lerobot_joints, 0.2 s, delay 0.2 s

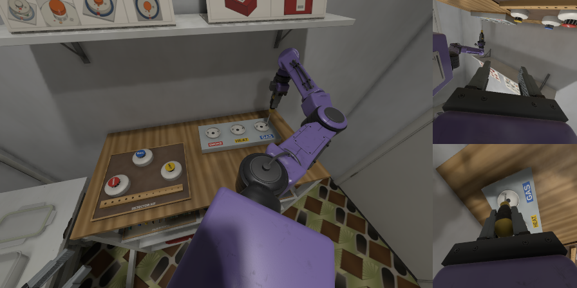R joints 91 119 102 66 -52 -126 -36, 122 -799 210, 0 -1 -100, -45 89 -1, 30. L joints 79 74 76 122 14 -47 -103, 396 81 193, 0 -100 -6, 100 0 -1, 60. Torso joints 803. Base. Head -62 49. Camera 86 -69 646, 30 -58 -76, -89 -46 0
{"right_j1.pos": 90.8, "right_j2.pos": 119.3, "right_j3.pos": 102.4, "right_j4.pos": 65.7, "right_j5.pos": -51.5, "right_j6.pos": -126.2, "right_j7.pos": -36.3, "right_grip.pos": 32, "left_j1.pos": 79.4, "left_j2.pos": 73.5, "left_j3.pos": 75.8, "left_j4.pos": 121.7, "left_j5.pos": 14.1, "left_j6.pos": -47.4, "left_j7.pos": -102.7, "left_grip.pos": 64, "t1.pos": 803.0, "forward.pos": 0.0, "left.pos": 0.0, "turn_left.pos": 0.0, "pan.pos": -62.5, "tilt.pos": 49.1}

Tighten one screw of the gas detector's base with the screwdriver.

{"right_j1.pos": 77.6, "right_j2.pos": 120.3, "right_j3.pos": 103.9, "right_j4.pos": 64.6, "right_j5.pos": -46.1, "right_j6.pos": -117.6, "right_j7.pos": 13.6, "right_grip.pos": 22, "left_j1.pos": 79.5, "left_j2.pos": 73.4, "left_j3.pos": 75.9, "left_j4.pos": 121.7, "left_j5.pos": 14.0, "left_j6.pos": -47.2, "left_j7.pos": -102.6, "left_grip.pos": 64, "t1.pos": 803.1, "forward.pos": 0.0, "left.pos": 0.0, "turn_left.pos": 0.0, "pan.pos": -62.5, "tilt.pos": 49.1}
